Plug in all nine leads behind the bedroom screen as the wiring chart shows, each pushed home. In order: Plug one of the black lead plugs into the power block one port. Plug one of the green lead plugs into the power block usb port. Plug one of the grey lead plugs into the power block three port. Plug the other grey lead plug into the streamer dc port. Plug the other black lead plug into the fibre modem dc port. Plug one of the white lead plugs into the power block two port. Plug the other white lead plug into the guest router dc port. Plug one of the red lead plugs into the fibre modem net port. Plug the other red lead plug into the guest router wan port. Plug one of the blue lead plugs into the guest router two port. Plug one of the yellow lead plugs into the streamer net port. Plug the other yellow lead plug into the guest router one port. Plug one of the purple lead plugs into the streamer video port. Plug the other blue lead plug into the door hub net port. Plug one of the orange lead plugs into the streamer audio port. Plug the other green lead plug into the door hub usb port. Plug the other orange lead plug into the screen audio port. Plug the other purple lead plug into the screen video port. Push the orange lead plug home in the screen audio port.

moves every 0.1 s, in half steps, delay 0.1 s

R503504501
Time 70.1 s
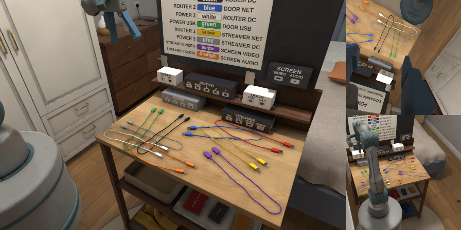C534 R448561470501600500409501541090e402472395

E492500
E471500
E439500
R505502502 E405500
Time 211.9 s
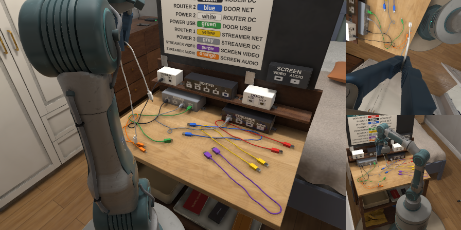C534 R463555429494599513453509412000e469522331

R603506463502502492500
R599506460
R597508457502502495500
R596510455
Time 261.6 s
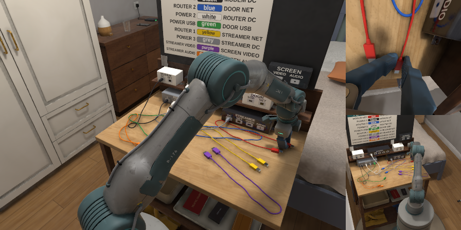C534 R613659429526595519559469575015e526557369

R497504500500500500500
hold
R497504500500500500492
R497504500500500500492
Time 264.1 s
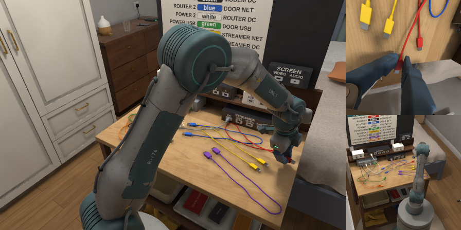C534 R598649397529594516569468565014e509537350

R430466431499506502500
R429462435499506502500
R427462437499506502500
R428462439499506502500
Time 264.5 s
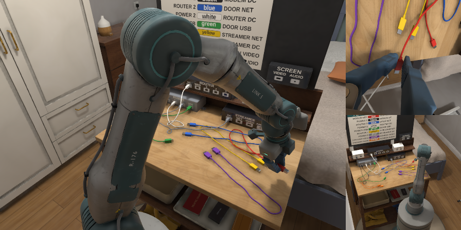C534 R584642382530594514572468562014e494528340

R432462441499506502500
R436464445499504502500
R449474459499504502500
R464482471
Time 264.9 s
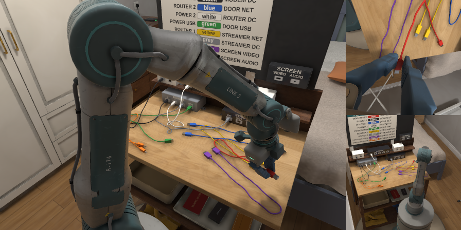C534 R570634370530594513574468559014e478523331

R482492484
hold
hold
hold
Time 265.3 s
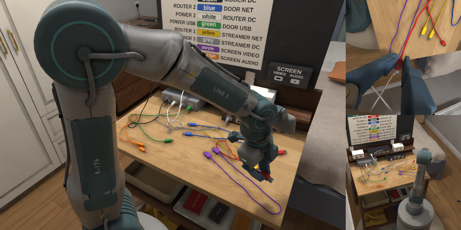C534 R566632366530595512575469559014e472522329

R484488515501490498500
R468474534501480498500
R449456554501468498500
R439448566501458498500
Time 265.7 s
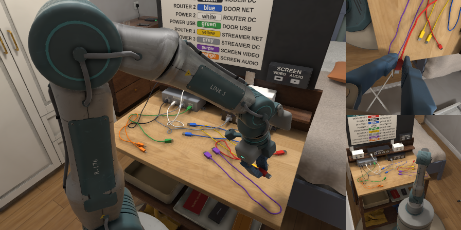C534 R563629370530594514571468563014e469522328

R433442577503452497500
R431440579504452499500
R430440580504452499500
R430442580504450500500
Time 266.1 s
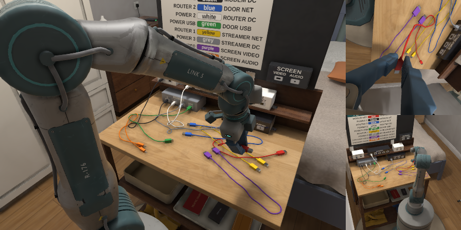C534 R550618385526594523547467582014e460522323

R428446583504450500500
R427452586504452500500
R428466590504454501500
R427480594505456503500
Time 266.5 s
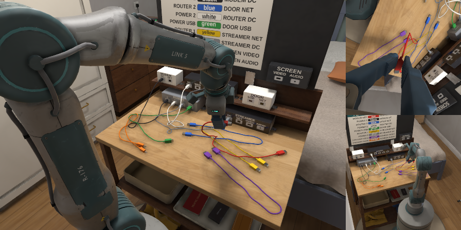C534 R536606401518593532517466592014e457522320

R429494597503458504500
R428502597502460502500
R430506598502462502500
R429506597502462502500
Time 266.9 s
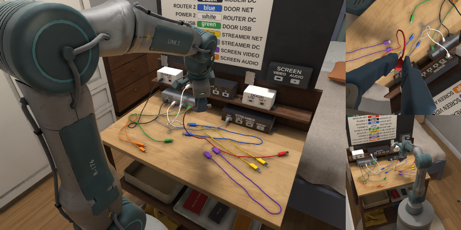C534 R522604421507593536489465593014e462522325

R430508597502462502500
R430508598504460503500
R431506599504462501500
R431508598502462501500
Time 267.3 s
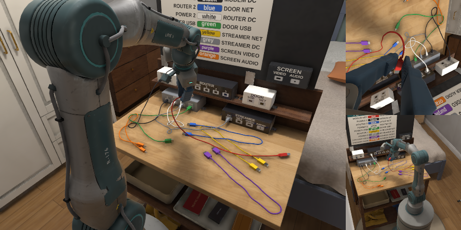C534 R507605441497593536464465587014e468522336

R432510599502462501500
R437514600503464504500
R445520602502466504500
R454526604502470501500
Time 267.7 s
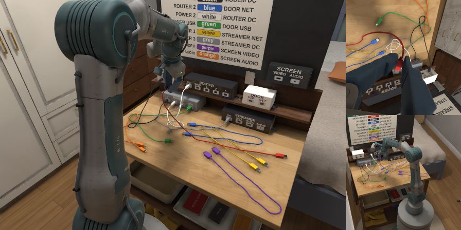C534 R494607462488593534443465574014e472526352

R466536608502474501500
R474542608501478501500
R481546606503478503500
R485548606504480502500
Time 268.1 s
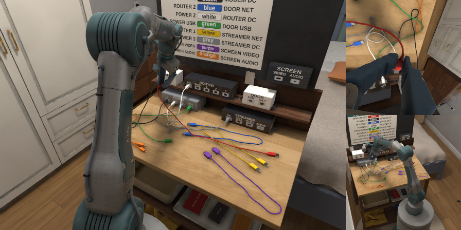C534 R486613484481593531430465562014e475535374

R487548603503482500500
R491548596503484500500
R502546574503490500500
R512544553503496500500
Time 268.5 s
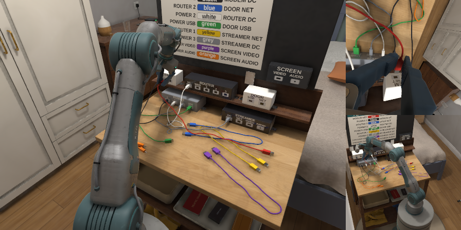C534 R483622505477593528422465552014e477551395

R515528531503498500500
R514516520
R508504509
R505504504
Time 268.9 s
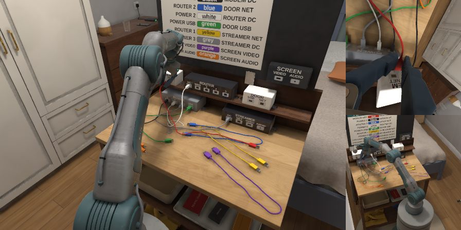C534 R485628514476593528421464549014e480561403

R503502501
hold
hold
hold
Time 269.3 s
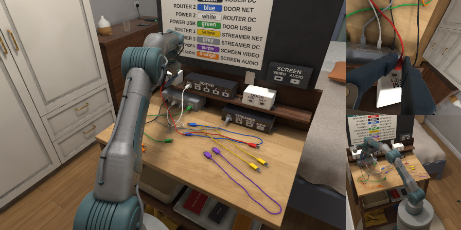C534 R486629515476593528421464550014e480562404

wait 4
R502500496
R504500495
hold
hold
hold
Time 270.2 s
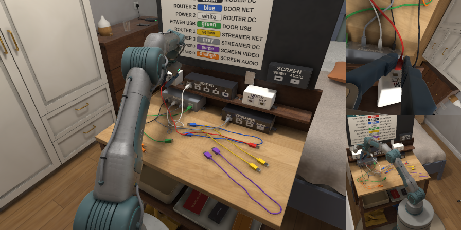C534 R486629514476593528421464550014e480562404

R504502499497500499500
R507502503496500498500
R509502506496500498500
R507500507
R507500507
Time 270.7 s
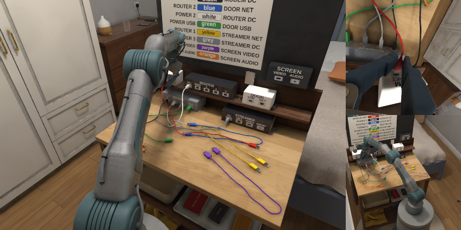C534 R487629515477594526420466550014e481565406

R508502509
R511502509
R511502509
R511502509
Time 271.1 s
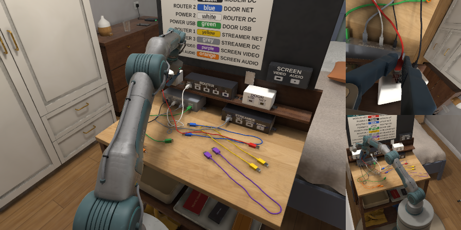C534 R488629517476594526420466550014e482569408

R512504511
R511504509
R508504504
R506504501
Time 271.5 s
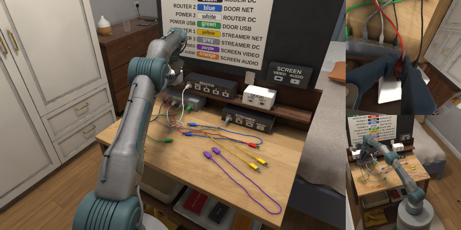C534 R489629518476594525421466551014e482572410

R502504496
hold
hold
R502502496500500500500
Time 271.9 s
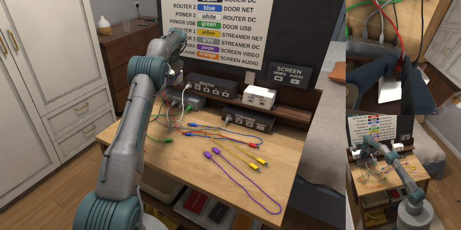C534 R489629518476594526420466550014e482570409

hold
hold
R502504496500500500510
R502504496500500500509
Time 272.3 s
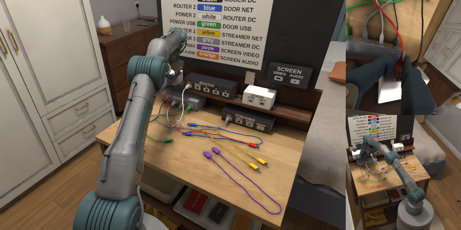C534 R489629518476594526420466550014e482570409

hold
R502502496
R503498493
R501480480
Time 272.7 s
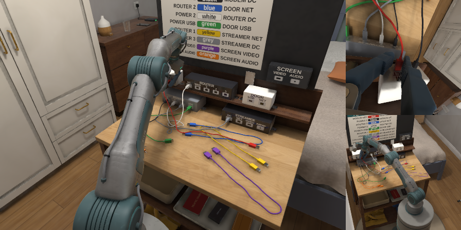C534 R489629519476594526420466550023e482571409

R498458461501500497500
R481452429499500496500
R471462404498500497500
R496482394496500498500
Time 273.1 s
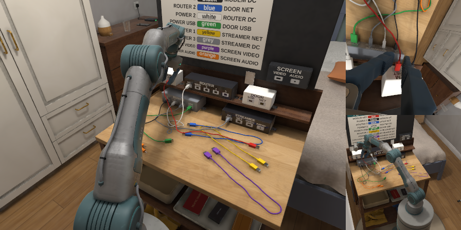C534 R487622509478594525420468550023e480560402

R538490395496502498500
R569498403495502496500
R581500409
R585504412495498496500
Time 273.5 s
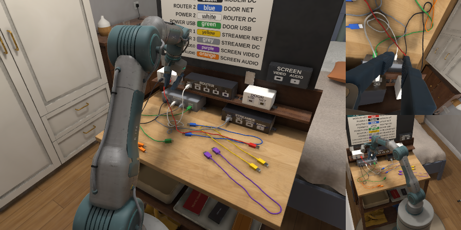C534 R495620489480595524420470552023e479543385

R587504414
R585502415495500496500
R587502415
R586502416497500495500
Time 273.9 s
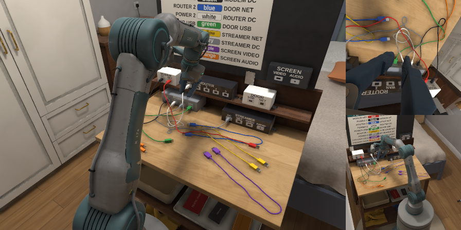C534 R512620471482596522419473552023e484537374

R586504417
R587502417497500495500
R586504416
R584502414495500496500
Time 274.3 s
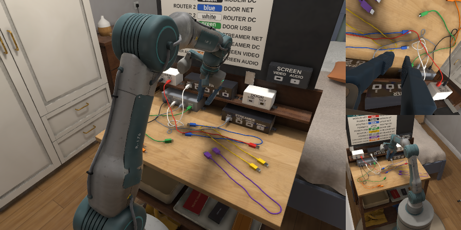C534 R530620454484597521418475552023e489534366

R586502416495500496500
R584502417
R584504417497502495500
R581502419
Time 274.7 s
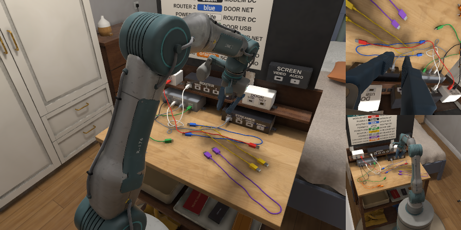C534 R548621437485597519418477553023e494533359

R574502428497500495500
R558502443
R539502461496500498500
R517502479
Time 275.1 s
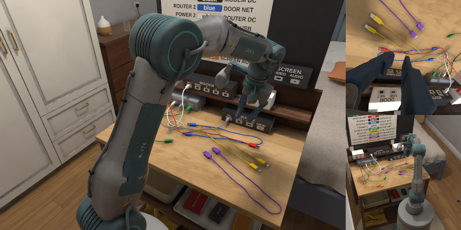C534 R562621423487598518418480553023e499533355

hold
hold
hold
hold
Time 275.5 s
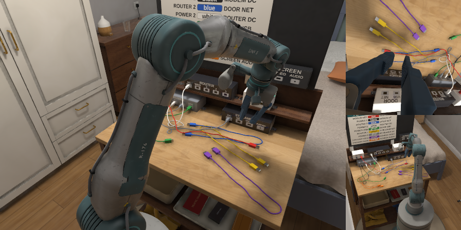C534 R564621421488598516418481553023e500534354

hold
R497500502
R495500503
hold
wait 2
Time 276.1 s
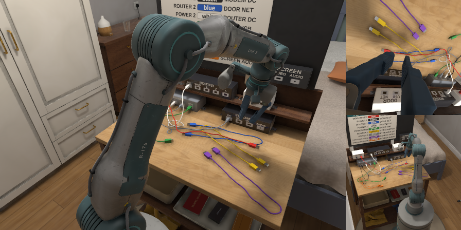C534 R563621422488598516418481553023e500534355

R500510500500514500500
R507520503500528500500
R511530505500542500500
R512534505500552500500
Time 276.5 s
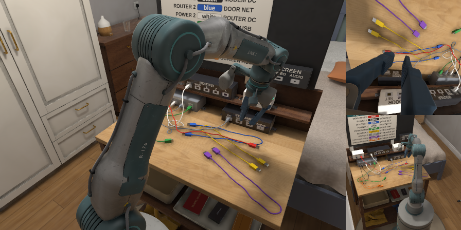C534 R565623423490598518425481564023e500534355

R513538507500556500500
R515538507501558498500
R514538507501558498500
R515536506501558498500
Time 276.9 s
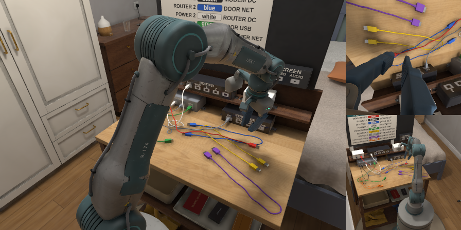C534 R568631424497598521457480588023e501534356

R515538506500558500500
R515540506500558500500
R515540507500558500500
R514538505500556498500
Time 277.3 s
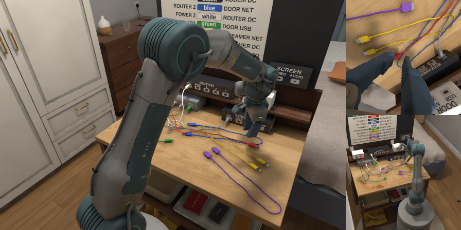C534 R571639426505598520496480598023e502536358

R514536504500556498500
R513536504500556498500
R514534505502552500500
R510530505502544499500
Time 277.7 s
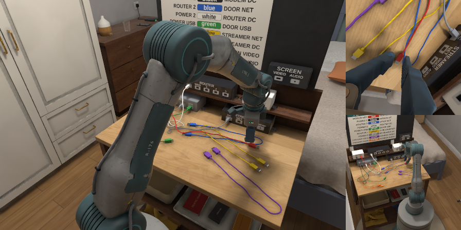C534 R575647427513598516535480592023e504538361

R507520501499530498500
R503512501499518498500
R500506500500510500500
hold
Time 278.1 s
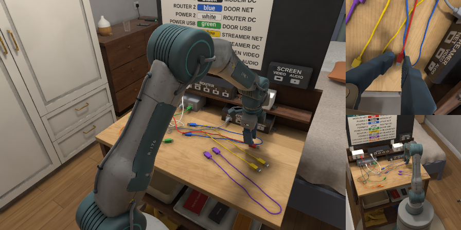C534 R577650428516598514553480583023e505540364

R499502498500502500500
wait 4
R497500499
hold
hold
R517500493502500496500
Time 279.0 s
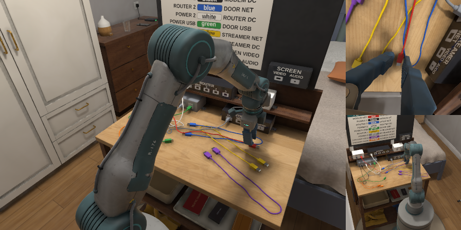C534 R577651428516598513554480582023e506540364

R536502485504500495500
R545508481504500495500
R540516485504500495500
R525528490
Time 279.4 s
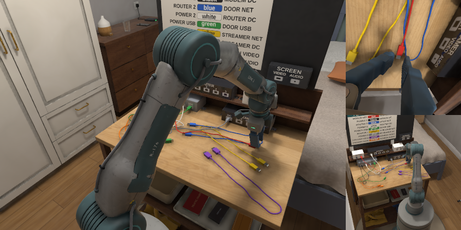C534 R584652425519597515553477581023e508541363

R509536496
R499534498
R496526501
R483514507
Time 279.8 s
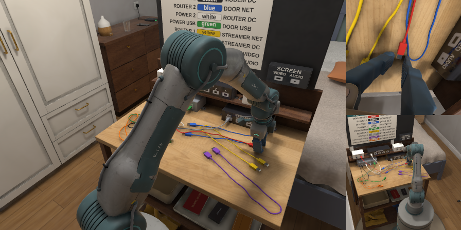C534 R586658424520597516553475581023e512544364

R472506516
R461504524
R461504524
R467504520
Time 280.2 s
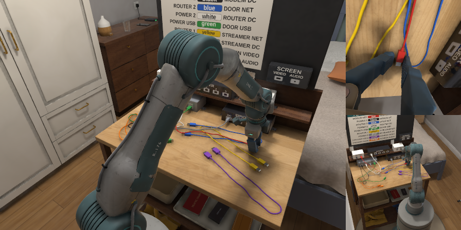C534 R581659428520597516553475581023e510544366

R476504514
R484504508
R489504505
hold
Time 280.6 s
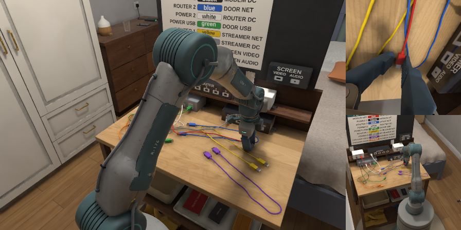C534 R578659430520597516552476582023e508543367

R495502503
hold
hold
hold
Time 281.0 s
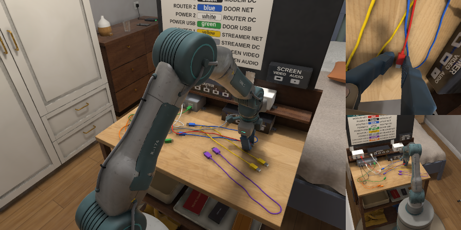C534 R577659431520597516553476581023e507543367

hold
hold
hold
R501504512503502501507
R501504523504500502500
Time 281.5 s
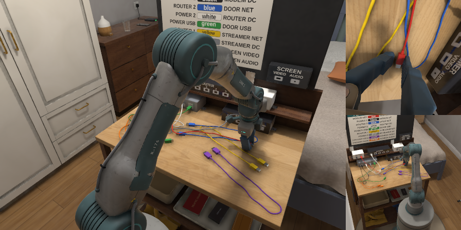C534 R577659431520597516553476581023e507543367

R497506524504500502500
R486510515503500501493
R480510506
R476510500
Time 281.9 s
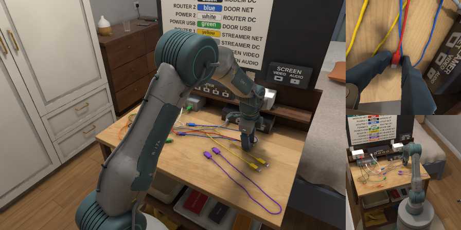C534 R577658433518597517553476581030e508544369

R484504494
R488506493
hold
hold
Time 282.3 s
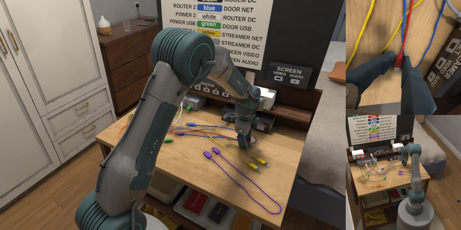C534 R574659434519596518552474581022e506543368

R495506496
hold
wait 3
R489500498508498497505
R486496500514496493500
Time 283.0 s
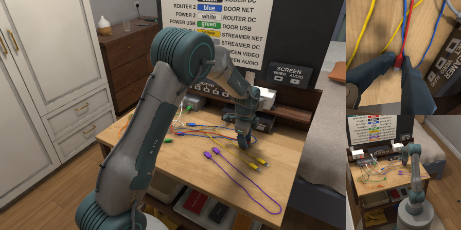C534 R574659434519596519553474581022e506543368

R485494503516496492500
R487498502513496494496
hold
R496504500503498498490
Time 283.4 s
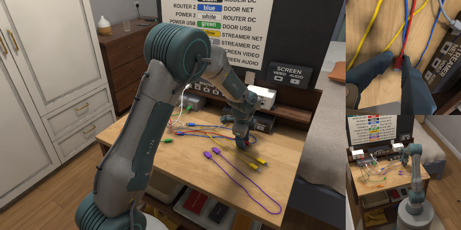C534 R572658434523593528549464580026e504540365

R498504497
hold
hold
hold
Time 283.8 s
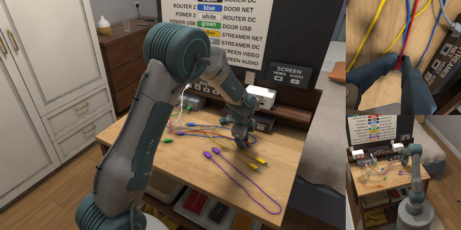C534 R572659434524593530547462580016e503539364

hold
R497502499500500500497
hold
R497500499500500500492
R499500498
